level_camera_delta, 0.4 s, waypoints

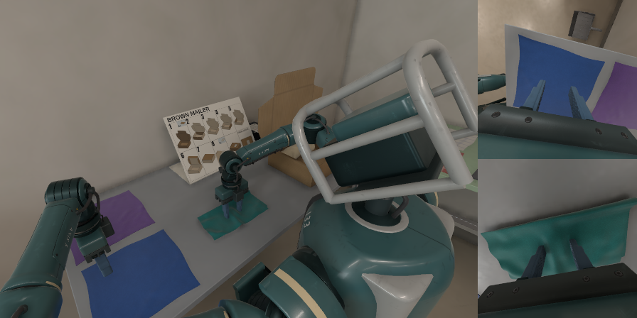R -33 610 648, 0 100 0, 78 0 62, 47. L -336 504 365, 1 100 -1, -66 1 75, 46. Base. Camera 624, -1 52 86, 100 2 0

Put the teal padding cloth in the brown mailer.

R501503500500500499493 L500500500500500500500 B500500500
